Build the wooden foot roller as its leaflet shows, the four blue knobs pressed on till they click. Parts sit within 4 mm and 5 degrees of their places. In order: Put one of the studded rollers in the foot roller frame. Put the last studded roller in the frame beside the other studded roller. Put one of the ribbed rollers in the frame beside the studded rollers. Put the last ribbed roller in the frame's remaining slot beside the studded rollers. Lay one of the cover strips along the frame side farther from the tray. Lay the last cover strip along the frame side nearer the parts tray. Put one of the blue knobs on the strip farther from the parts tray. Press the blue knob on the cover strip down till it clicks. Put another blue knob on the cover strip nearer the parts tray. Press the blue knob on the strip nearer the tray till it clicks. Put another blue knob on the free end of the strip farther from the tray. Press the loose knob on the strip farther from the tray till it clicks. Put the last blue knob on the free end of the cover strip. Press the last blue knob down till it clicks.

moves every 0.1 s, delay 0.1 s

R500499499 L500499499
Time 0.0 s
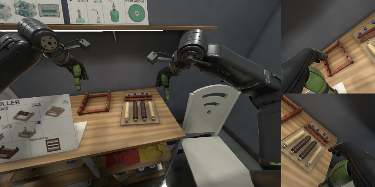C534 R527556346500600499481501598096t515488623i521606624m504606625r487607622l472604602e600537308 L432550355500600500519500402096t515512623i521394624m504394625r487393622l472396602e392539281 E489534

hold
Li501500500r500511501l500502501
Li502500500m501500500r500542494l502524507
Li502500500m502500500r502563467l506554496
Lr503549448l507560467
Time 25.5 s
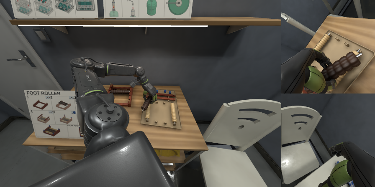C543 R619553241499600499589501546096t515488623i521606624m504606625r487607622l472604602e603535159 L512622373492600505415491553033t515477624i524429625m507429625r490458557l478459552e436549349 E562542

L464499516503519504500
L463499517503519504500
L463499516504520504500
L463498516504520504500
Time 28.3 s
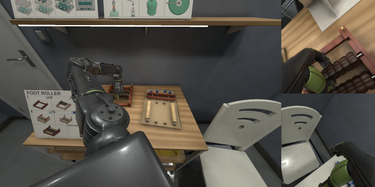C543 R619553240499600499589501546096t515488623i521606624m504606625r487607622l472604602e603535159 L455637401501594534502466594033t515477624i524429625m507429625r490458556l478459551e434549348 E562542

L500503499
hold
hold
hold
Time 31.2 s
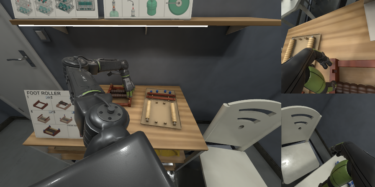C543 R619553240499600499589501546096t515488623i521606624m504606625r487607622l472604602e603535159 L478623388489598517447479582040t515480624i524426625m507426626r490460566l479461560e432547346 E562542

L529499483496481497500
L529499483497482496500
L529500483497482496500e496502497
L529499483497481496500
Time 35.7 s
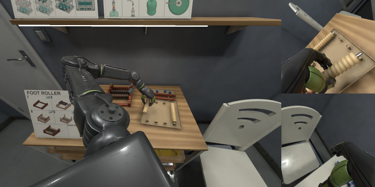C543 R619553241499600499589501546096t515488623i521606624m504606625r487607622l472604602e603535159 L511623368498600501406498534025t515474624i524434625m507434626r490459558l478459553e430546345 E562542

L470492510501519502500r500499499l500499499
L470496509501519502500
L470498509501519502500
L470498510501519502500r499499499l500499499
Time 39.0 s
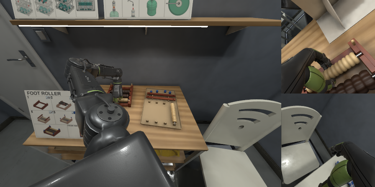C543 R619553240499600499589501546096t515488623i521606624m504606625r487607622l472604602e603535159 L454638388501599517504483598025t516474624i524434625m507434626r489458556l478458551e433549347 E562542

hold
L500498499
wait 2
L500499499t500490498i499506499m500506498
Lt499500500i500501500m500501500
Lt500502500i500498500m500498500
Lt500503500i500496500m500496500
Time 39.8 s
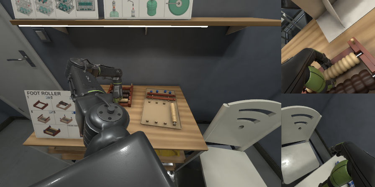C543 R619553240499600499589501546096t515488623i521606624m504606625r487607622l472604602e603535159 L454639388501599517504483598028t515476624i524433626m507433626r489458556l478458551e433549347 E562542

Lt500503500i500496500
Lt500502500m500496500
Lr500502503l500500503
Lm500499500r500502506l501502505
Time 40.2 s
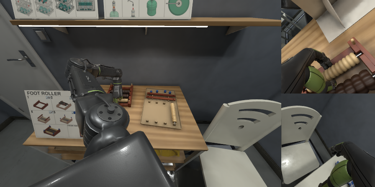C543 R619553240499600499589501546096t515488623i521606624m504606625r487607622l472604602e603535159 L454639389501599517504483598035t515478624i524429626m507428626r490458556l478458551e433549347 E562542

L500491499
L500479497r500500503
L506470495500496500500t500502500i500498500m500498500r500500502l500501502
L518466493499489500500r500500502l500501503
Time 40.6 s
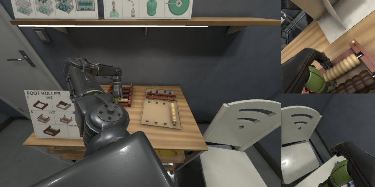C543 R619553240499600499589501546096t515488623i521606624m504606625r487607622l472604602e603535159 L454633388501599517503483599036t515479624i524428626m507428626r490460562l478460556e430547345 E562542

L532472490498484500500r500500502
L543484488497482500500r500500502
L550494487497481500500r500500502l501500501
L552497487498481499500
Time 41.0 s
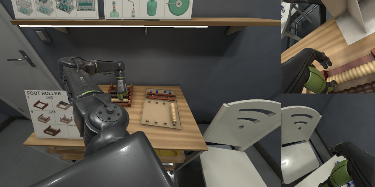C543 R619553240500600499589501546096t515488623i521606624m504606625r487607622l472604602e604535159 L469624384497599514480486597039t515480624i524427626m507426626r490460565l478461559e431547346 E562542

L551498486498481499500
L551499486498481499500
L551500486498481499500
L550500486498481498500
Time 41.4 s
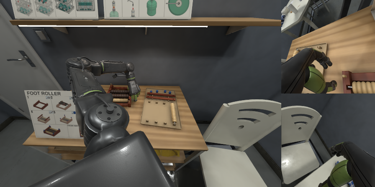C543 R619553241499600499589501546096t515488623i521606624m504606625r487607622l472604602e603535159 L491624378495599510453489588039t515480624i524427626m507426626r490460566l479461559e436549349 E562542

L551500486498481498500
L551499486498481498500
L550499486498481498500
L549500486499481498500
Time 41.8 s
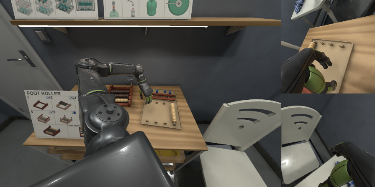C543 R619553241499600499589501546096t515488623i521606624m504606625r487607622l472604602e603535159 L513624372494600505430493571039t515480624i524427626m507426626r490460566l479461559e442552353 E562542

L550500486499481498500
L550499486499481498500
L550499486499481497500
L550499485499481497500
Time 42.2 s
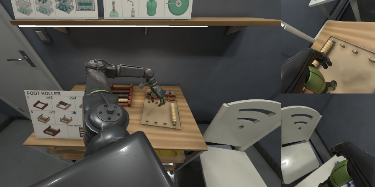C543 R619553241499600499589501546096t515488623i521606624m504606625r487607622l472604602e603535159 L535624366496600501413496549039t515480624i524427626m507426626r490460566l479461559e451555357 E562542

L548500486500481498500
L546500487500482498500
L538501488500485497500e524505506
L527502491500489498500e518503504
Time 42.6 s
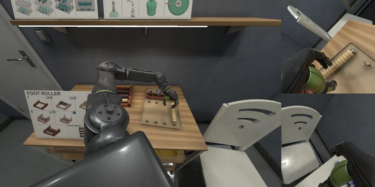C543 R619554241499600499589501546096t515488623i521606624m504606625r487607622l472604602e603535159 L556625360499600500403499524039t515480624i524427626m507426626r490460566l479461559e462559360 E562542

L516501495500493499500e513500503
Le505501501
hold
L499499499
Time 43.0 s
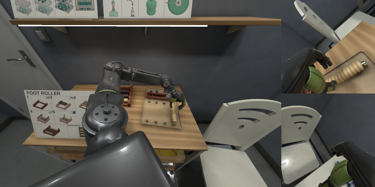C543 R619553241499600499589501546096t515488623i521606624m504606625r487607622l472604602e603535159 L562625358500600500401500516039t515480624i524427626m507426626r490460566l479461559e465559361 E562542

hold
L499503499
L498511500
L499518500
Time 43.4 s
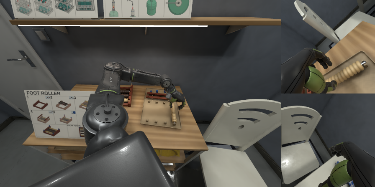C543 R619553241499600499589501546096t515488623i521606624m504606625r487607622l472604602e603535159 L562627358500600500401500516039t515480624i524427626m507426626r490460566l479461559e465560361 E562542

L499521499
L499521499501499500500
L499518499
L500513499
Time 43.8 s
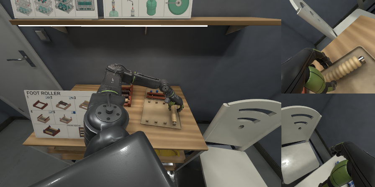C543 R619553241499600499589501546096t515488623i521606624m504606625r487607622l472604602e603535159 L562636358500600500401500515039t515480624i524427626m507426626r490460566l479461559e467562361 E562542

L500510499
L499506499
hold
L500499499
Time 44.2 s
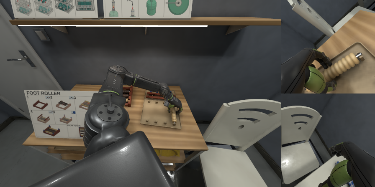C543 R619553241499600499589501546096t515488623i521606624m504606625r487607622l472604602e603535159 L562640358500600500401500515039t515480624i524427626m507426626r490460566l479461559e468563361 E562542

Lt500495500i499506499m500506499
hold
Li500505500m500506500
Lt500496500i500504500m500505500
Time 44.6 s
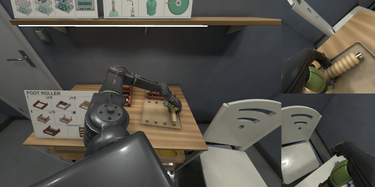C543 R619553241499600499589501546096t515488623i521606624m504606625r487607622l472604602e603535159 L562640358500600500401500515030t515476624i524432625m507431625r490460566l479461559e468564361 E562542

Lt500496500i500499500m500505500
Lt500494498i499502499m499503498
Lt501486496i499507498m499506497r500500497l500500498
Lt502479494i499510498m499510496
L499496500t502481495r500500497l501500497
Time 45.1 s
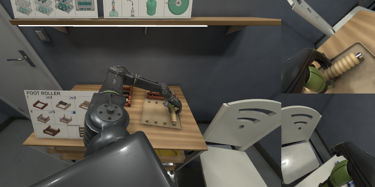C543 R619553241499600499589501546096t515488623i521606624m504606625r487607622l472604602e603535159 L562640358500600500401500515026t515474624i523433625m506433625r490460564l479461558e468564361 E562542

L499485499t502480494i499510497m500511496r500500497
L499472500l501499498
L493463504500495500500r500500497l500500498
L484461509500489501500
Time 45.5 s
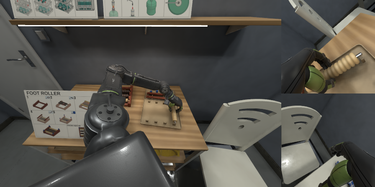C543 R619553241499600499589501546096t515488623i521606624m504606625r487607622l472604602e603535159 L561633359500600500401500514026t515473624i523433625m507433625r490460561l479460555e464560361 E562542

L472470517500484502500i499510498r500499497l500500498
L463483523500482502500
L458492526500481502500r500499498l500499498
L458495527499481502500
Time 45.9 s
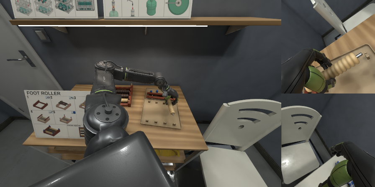C543 R619553241499600499589501546096t515488623i521606624m504606625r487607622l472604602e603535159 L549622367498600500401498490026t515473624i524433625m507433625r490459558l478460553e450555357 E562542

L458497527499482502500
L458497527500482502500r500499499l500499499
L457498526500482502500
L457498526500481502500e476494486
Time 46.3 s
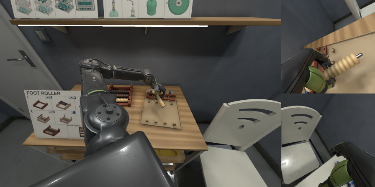C543 R619553241499600499589501546096t515488623i521606624m504606625r487607622l472604602e603535159 L530622380495600498407495463026t515473624i524433625m507433625r490459557l478459551e438550351 E562542

L457498527499481502500r500498499e478497486
L458498527499481502500e482496487
L458498527499482502500
L458499527499482502500
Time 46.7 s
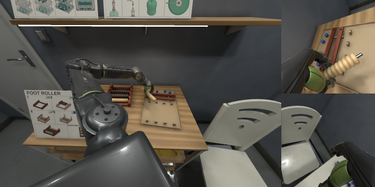C543 R619553241499600499589501546096t515488623i521606624m504606625r487607622l472604602e603535159 L512622392494600495422492438026t515473624i524433625m507433625r490457556l478458551e431548345 E562542

L458498527499481502500
L457498527499481501500
L457498527499481501500
L457498527499482502500
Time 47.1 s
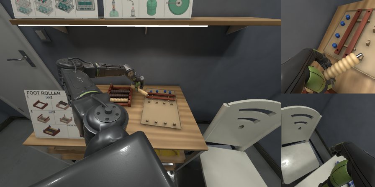C543 R619553241499600499589501546096t515488623i521606624m504606625r487607622l472604602e603535159 L493622404494599491442489419026t515473624i524433625m507433625r490457556l478458551e427546342 E562542

L458498526499482501500
L458498527499481501500e498504499
L458499527498481501500e500505500
L459500527498482501500
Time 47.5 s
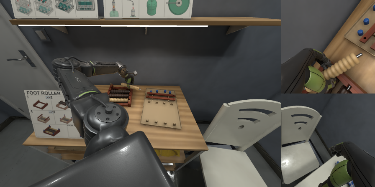C543 R619553240500600499589501546096t515488623i521606624m504606625r487607622l472604602e603535159 L475622416496599487467486407026t515473624i524433625m507433625r490457556l478458551e426547341 E562542

L460502525499483501500
L464502523499484501500
L472503517499487501500
L482505510500491500500
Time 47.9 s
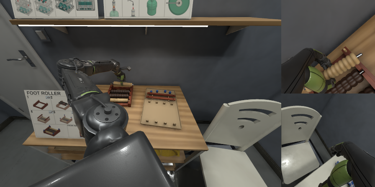C543 R619553240499600499589501546096t515488623i521606624m504606625r487607622l472604602e604535159 L459624427498599483492483402026t515473624i524433625m507433625r490457556l478458551e429548344 E562542

L492503504
hold
L501498499500500501500
hold
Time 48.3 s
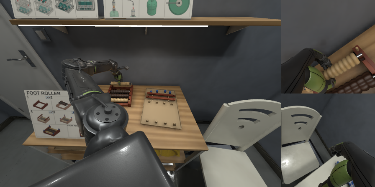C543 R619553240499600499589501546096t515488623i521606624m504606625r487607622l472604602e603535159 L455625429500599483497483402026t515473624i524433625m507433625r490457556l478458551e430549345 E562542

hold
L500506499500500499500
L500514498500499497500
L501517498
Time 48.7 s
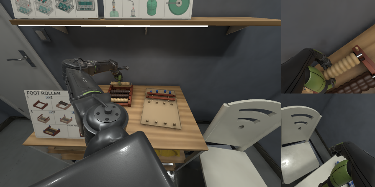C543 R619553240499600499589501546096t515488623i521606624m504606625r487607622l472604602e603535159 L455628429500598482497483402026t515473624i524433625m507433625r490457556l478458551e431549346 E562542

L501517499
L500514499
L500510499
L500507499
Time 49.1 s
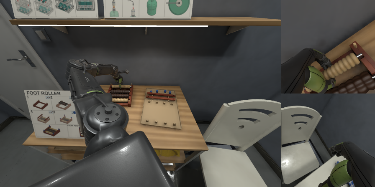C543 R619553240499600499589501546096t515488623i521606624m504606625r487607622l472604602e603535159 L456635429502598482498482402026t515473624i524433625m507433625r490457556l478458551e433550347 E562542

L500505499
L500504499
L500502499
L500500499
